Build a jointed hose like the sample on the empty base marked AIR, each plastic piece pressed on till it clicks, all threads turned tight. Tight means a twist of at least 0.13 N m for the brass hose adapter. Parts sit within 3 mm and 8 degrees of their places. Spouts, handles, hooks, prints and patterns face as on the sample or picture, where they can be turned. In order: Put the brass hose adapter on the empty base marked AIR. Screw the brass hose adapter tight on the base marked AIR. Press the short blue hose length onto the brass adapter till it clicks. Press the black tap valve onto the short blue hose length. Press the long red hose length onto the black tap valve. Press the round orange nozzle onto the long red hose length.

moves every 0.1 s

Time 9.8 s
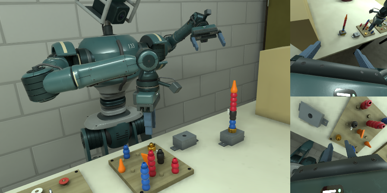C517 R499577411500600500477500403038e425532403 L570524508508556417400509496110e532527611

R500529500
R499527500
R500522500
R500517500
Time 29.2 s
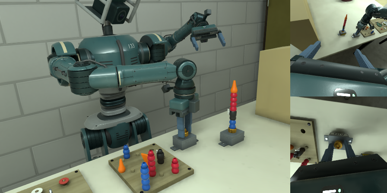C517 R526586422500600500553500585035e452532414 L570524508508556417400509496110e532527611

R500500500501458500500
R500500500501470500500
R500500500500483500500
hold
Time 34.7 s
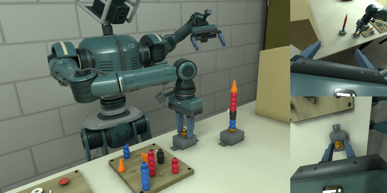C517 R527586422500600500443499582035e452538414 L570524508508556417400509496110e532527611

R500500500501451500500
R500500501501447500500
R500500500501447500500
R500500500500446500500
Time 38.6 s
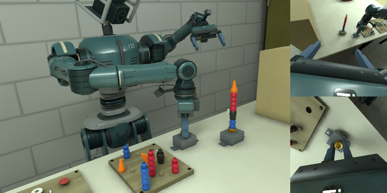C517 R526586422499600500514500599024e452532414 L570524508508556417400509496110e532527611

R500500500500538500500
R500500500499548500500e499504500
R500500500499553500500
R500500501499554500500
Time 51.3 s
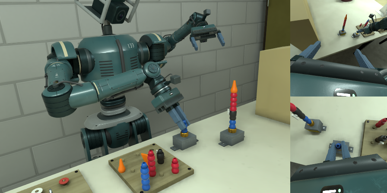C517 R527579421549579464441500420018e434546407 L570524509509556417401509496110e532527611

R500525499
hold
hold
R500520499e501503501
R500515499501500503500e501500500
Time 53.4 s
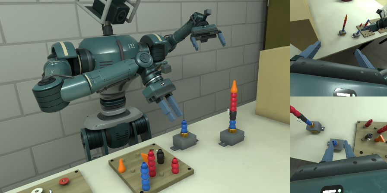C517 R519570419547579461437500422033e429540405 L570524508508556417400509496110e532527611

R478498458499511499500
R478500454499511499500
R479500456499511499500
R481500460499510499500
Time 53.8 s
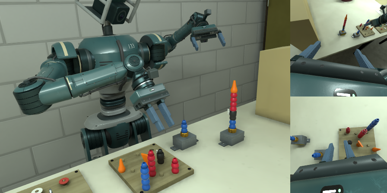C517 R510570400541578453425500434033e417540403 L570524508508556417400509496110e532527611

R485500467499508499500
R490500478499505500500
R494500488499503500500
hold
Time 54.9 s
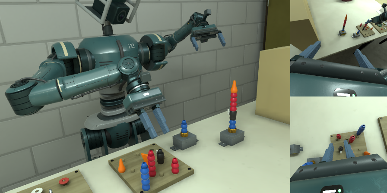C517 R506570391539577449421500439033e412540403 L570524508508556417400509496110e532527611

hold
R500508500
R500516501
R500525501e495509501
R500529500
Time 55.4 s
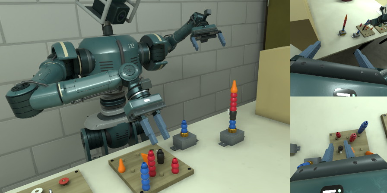C517 R506576391539577449421500439033e411543403 L570524508508556417400509496110e532527611

R499526500
R499521500
R500517500
R500513500
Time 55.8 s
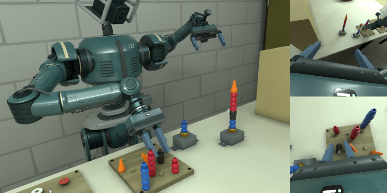C517 R506586391538577449420500439033e411548404 L570524508508556417400509496110e532527611

R500507501
R500502500
hold
hold
R500500500500500500467
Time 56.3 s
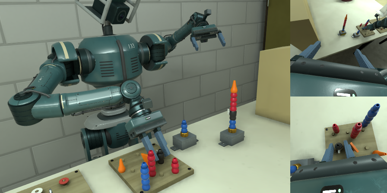C517 R506588391539577449420500439033e411549404 L570524508508556417400509496110e532527611

hold
hold
hold
hold
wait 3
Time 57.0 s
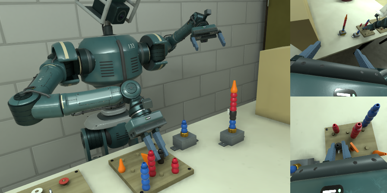C517 R506588391539577449420500439020e411549404 L570524508508556417400509496110e532527611

R500492500
R501484501
R505475509500499500500
R509470519
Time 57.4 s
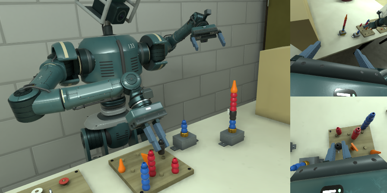C517 R507580394539577449421500439020e412546404 L570524508508556417400509496110e532527611

R514469529500499500500
R518472536500498500500e528487500
R520477540500498500500e532487502
R521482542500498500500
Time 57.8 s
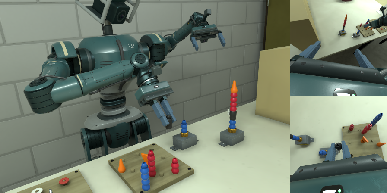C517 R515568410540577450423500437020e424540404 L570524508508556417400509496110e532527611

R520489541500498500500
R518495537500498500500
R514498528
R509499518500499500500
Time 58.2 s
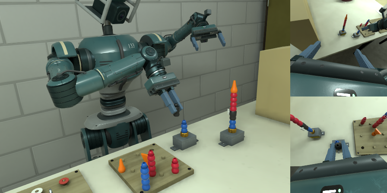C517 R522566425541577451424500435020e439539408 L570524508508556417400509496110e532527611

R504500508
R501500502
hold
hold
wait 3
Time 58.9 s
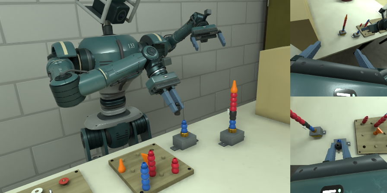C517 R522566426542577452425500434020e440539408 L570524508508556417400509496110e532527611

R505501495
R510503489501499499500
R511506488
R509508489500499500500
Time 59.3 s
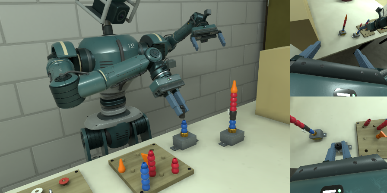C517 R526568422543577453425501434020e440539408 L570524508508556417400509496110e532527611

R506510494
R502510499500499500500
R500509500
R499509500
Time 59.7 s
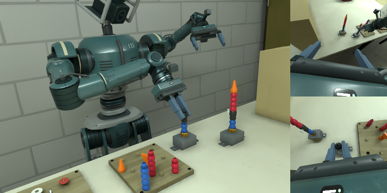C517 R527570421544576452426501433020e440541408 L570524508508556417400509496110e532527611

R500509500
R500509500
hold
R500508499501500501500
R500509499
R500512499502500502500
R500516499
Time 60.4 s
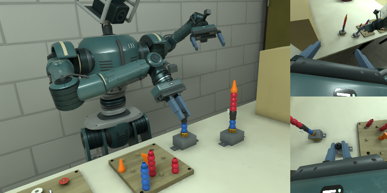C517 R527571421544576452426501433020e440541408 L570524508509556417400509496110e532527611

R500518499503500503500
R500520499
R501520499
R500520499
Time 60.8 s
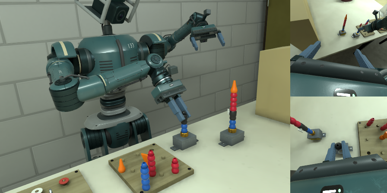C517 R527572421544576453426501433020e440542409 L570524508509556417401509496110e532527611

R500521499503500503500
hold
hold
R501517499502500503500
R500512499
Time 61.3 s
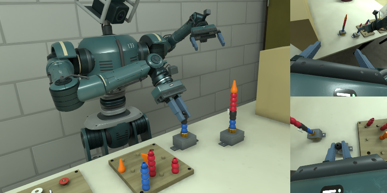C517 R527572421544577453426501433020e440542409 L570524508509556417401509496110e532527611

R500508499501500502500
R500504499
R500502499500500500500
R500500499
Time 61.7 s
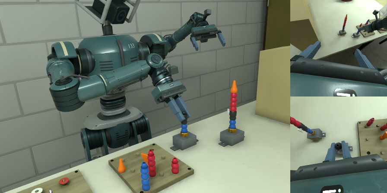C517 R527572421544577453426501433020e440542408 L570524508508556417400509496110e532527611

R500499499
hold
hold
R500499500500500500515
hold
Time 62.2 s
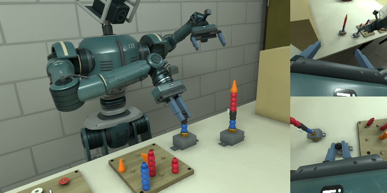C517 R527572421543577453426501433020e440542408 L570524508508556417400509496110e532527611

hold
hold
hold
hold
R498497502
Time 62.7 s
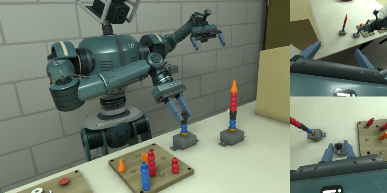C517 R527571421543577453426501433035e440542408 L570524508508556417400509496110e532527611

R495491505
R489485505
R482480501
R477485487500501500500
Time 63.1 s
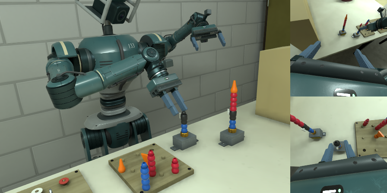C517 R522565422543577453426501433035e437539407 L570524508508556417400509496110e532527611

R477497467
R478506455
R478508452
R478508452
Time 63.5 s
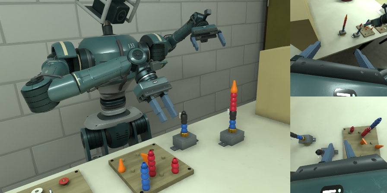C517 R512566405543577453425501433035e420540403 L570524508508556417400509496110e532527611

R478508453499501499500e461500497
R479508454
R480507457
R483506465
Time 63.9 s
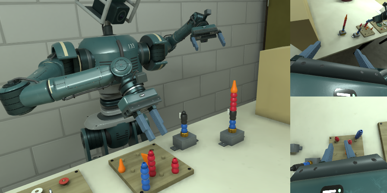C517 R504569387543576452425501434035e405540403 L570524508508556417400509496110e532527611

R488504475
R494502486
R498501495
hold
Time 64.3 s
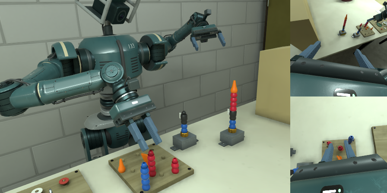C517 R500570377543576451425501434035e401541403 L570524508508556417400509496110e532527611

R500500500
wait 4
R500505500
R499512500
R499519500500500501500
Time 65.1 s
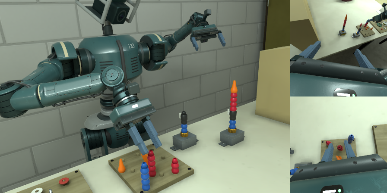C517 R499573377543576451425501434035e401542403 L570524508508556417400509496110e532527611

R500522500
R500520500
R500516500
R500512500
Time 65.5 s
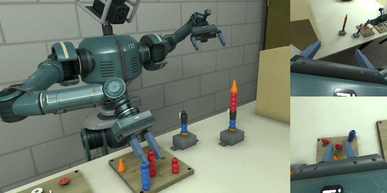C517 R499582377543576451425500434035e401546404 L570524508508556417400509496110e532527611

R500510500
R500506500
hold
hold
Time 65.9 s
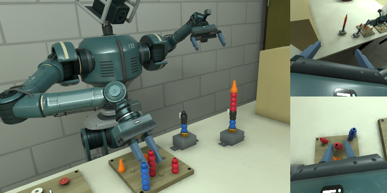C517 R499584377543576451425500434035e401547404 L570524508508556417400509496110e532527611

R500500500500500500465
hold
hold
hold
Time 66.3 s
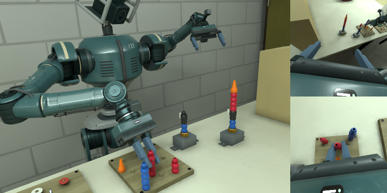C517 R499584377543576451425500434019e401547404 L570524508508556417400509496110e532527611

hold
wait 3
R500492500
R501483502
R506477513500499500500
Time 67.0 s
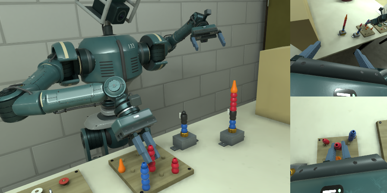C517 R500579378543576451425500434018e401546404 L570524508508556417400509496110e532527611

R511474525500497500500
R516475536500495500500e517489497
R519478542500495500500e522489497
R521479545500494500500e527490498
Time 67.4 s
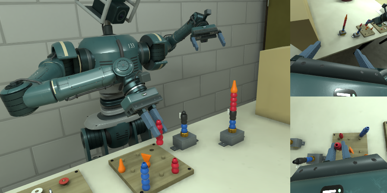C517 R507569395546576454430500429018e408541403 L570524508508556417400509496110e532527611

R521480545500494500500e529490499
R521479545500494500500
R520480544500494500500
R519481542500494500500
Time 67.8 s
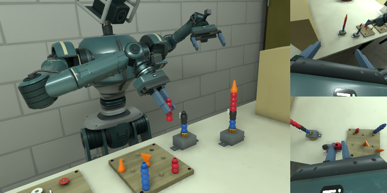C517 R516560415550576459437500423018e422537403 L570524508509556417400509496110e532527611

R517483539500495500500
R513487529500496500500
R509492517
R504496508
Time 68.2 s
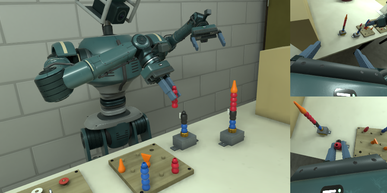C517 R521555426552576461440500420018e433533405 L570524508508556417400509496110e532527611

hold
R500500500
hold
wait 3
R506501495
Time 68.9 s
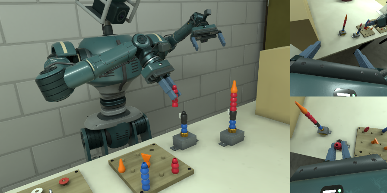C517 R521554426552576461440500420018e433533405 L570524508508556417400509496110e532527611

R512502490
R515505489
R514507489
R509508493
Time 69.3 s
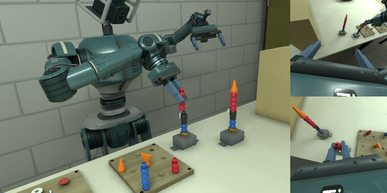C517 R527557421552576461440500420018e435534406 L570524508508556417400509496110e532527611

R503509498
R500509500
R500510499
R500506499
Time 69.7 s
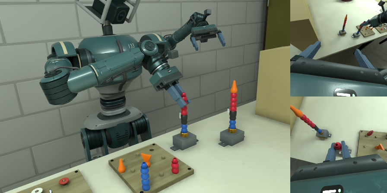C517 R528560421552576461440500420018e435536406 L570524508508556417400509496110e532527611

hold
R500505499501500501500
hold
hold
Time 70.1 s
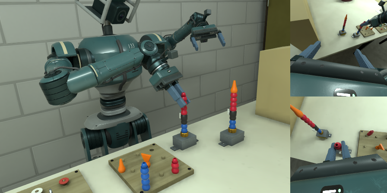C517 R528560421553576461441500420018e435536406 L570524508508556417400509496110e532527611

R500508499501500501500
R500512499501500502500
R500515499502500503500
R501518499
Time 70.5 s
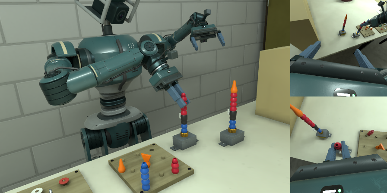C517 R528560421553576462441500419018e435536406 L570524508509556417400509496110e532527611

R501520498502500503500
R501522498
R501524498
R501525498502500504500
